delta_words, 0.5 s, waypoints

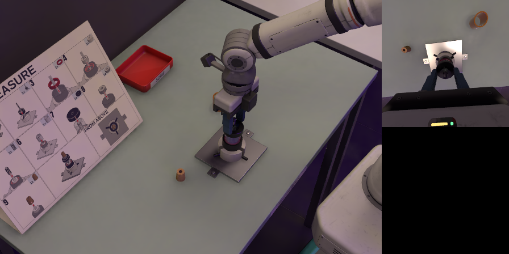R 102 989 856, 0 100 0, 62 0 79, 40. Base. Camera 1108, 0 76 65, 100 0 0

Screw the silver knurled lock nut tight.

R right 0 ccw 12 close 25 B500500500
